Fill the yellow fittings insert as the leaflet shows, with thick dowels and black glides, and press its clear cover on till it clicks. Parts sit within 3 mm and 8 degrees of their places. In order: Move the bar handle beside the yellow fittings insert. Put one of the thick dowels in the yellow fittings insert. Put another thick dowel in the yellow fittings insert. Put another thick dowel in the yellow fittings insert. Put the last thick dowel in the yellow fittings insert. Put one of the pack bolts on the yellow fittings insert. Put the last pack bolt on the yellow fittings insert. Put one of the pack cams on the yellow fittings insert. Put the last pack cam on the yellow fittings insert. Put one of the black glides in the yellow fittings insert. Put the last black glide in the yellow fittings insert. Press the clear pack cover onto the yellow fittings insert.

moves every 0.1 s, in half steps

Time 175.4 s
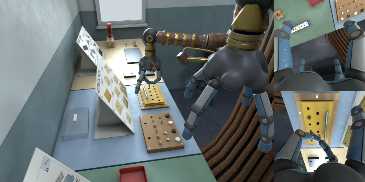C534 R515645489500600500420500560002t500489663i627500671m500511664r373500671e617570467 L549577337500600500448500585195t500610679i610500679m500390679r390500679e634533283

R502512563500500500500
R503522545
R502526528
R501524513
R503516505
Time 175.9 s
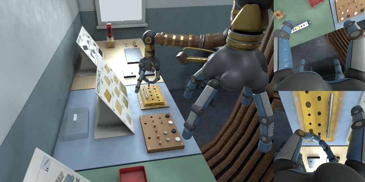C534 R515651498500600499420500560002t500489663i627500671m500511664r373500671e615570470 L549577337500600500448500585195t500610679i610500679m500390679r390500679e634533283

R503508501e497500495
hold
R501500502
hold
R501500502
R501502502
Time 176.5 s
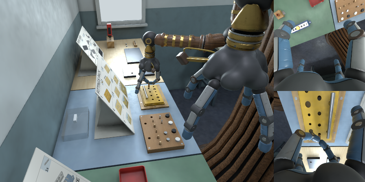C534 R515652498500600500420500560002t500489663i627500671m500511664r373500671e614570469 L549577337500600500448500585195t500610679i610500679m500390679r390500679e634533283

R500506500
R500506500
R501508502
R501510502
R503512501
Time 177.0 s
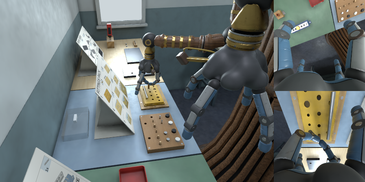C534 R515654498500600500420500560002t500489663i627500671m500511664r373500671e614570470 L549577337500600500448500585195t500610679i610500679m500390679r390500679e634533283

R503512501
R503512501
R501512502
R503512501
R503508501
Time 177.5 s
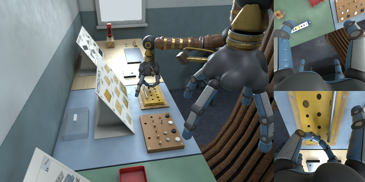C534 R515658498500600500420500560002t500489663i627500671m500511664r373500671e614570470 L549577337500600500448500585195t500610679i610500679m500390679r390500679e634533283

hold
hold
Rt500503498m499495496
Rt500501499m500498499
Rt500499500m500501500
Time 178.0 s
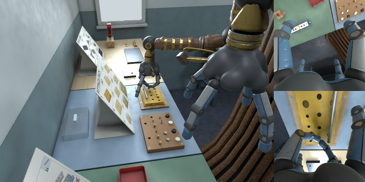C534 R515658498500600500420500560002t500489663i627500671m500511664r373500671e614570470 L549577337500600500448500585195t500610679i610500679m500390679r390500679e634533283

Rt500498500m500502500
Rt500498500m500503500
Rt500495500i506500496m500505500r494500496
Ri512500492r488500492
Ri514500490m500503499r487500491
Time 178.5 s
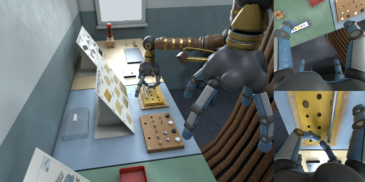C534 R515658498500600500420500560012t500484663i633500668m500515664r368500668e614570470 L549577337500600500448500585195t500610679i610500679m500390679r390500679e634533283

Ri512500491m500501499r489500492
Rr492500494
Ri504500496r495500496
R501498502i502500498
R501494502r499500499
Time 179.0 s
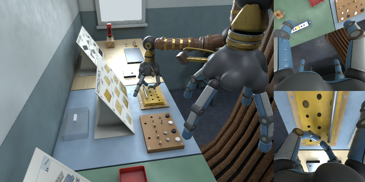C534 R515658498500600500420500560013t500483663i644500659m500516663r356500660e614570470 L549577337500600500448500585195t500610679i610500679m500390679r390500679e634533283

R501484502r497500497
R501476497
R503476477i501500500
R503478450
R503484426
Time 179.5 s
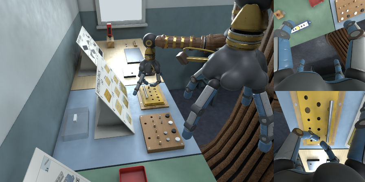C534 R515653492500600500420500560013t500483663i647500657m500516663r356500660e616570468 L549577337500600500448500585195t500610679i610500679m500390679r390500679e634533283

R501490411
R504498403i501500499e511496477
R503500402
R503498402
R503498402
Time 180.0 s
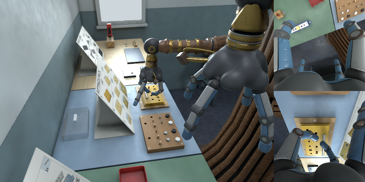C534 R515651466500600500420500560013t500483663i644500659m500516663r356500660e619569463 L549577336500600500448500585195t500610679i610500679m500390679r390500679e633533283

R503500402
R503500402e492500502
R503498402e486500504
R502498404
R502498404498498501500
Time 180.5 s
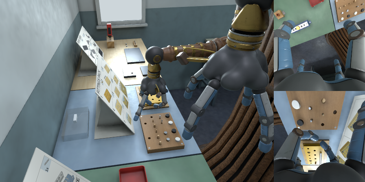C534 R516651440500600501420500560013t500483663i644500659m500516663r356500660e616570464 L549577336500600500448500585195t500610679i610500679m500390679r390500679e634533283

R501500407
R502502422
R502502437
R502506446
R501514455e419492555
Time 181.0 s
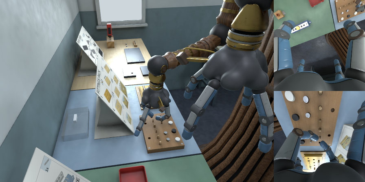C534 R517652416500600502420499560013t500483663i644500659m500516663r356500660e599570479 L549577337500600500448500585195t500610679i610500679m500390679r390500679e633533283

R501518469
R500520487
R501518497
R501514502498500501500
R499508503
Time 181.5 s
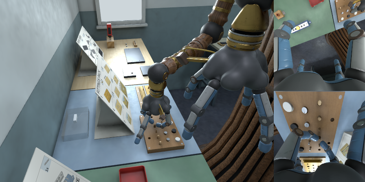C534 R517658412500600501420499560013t500483663i644500659m500516663r356500660e591569483 L549577336500600500448500585195t500610679i610500679m500390679r390500679e634533283

hold
hold
hold
hold
Rt500506499m500495500r498500498
hold
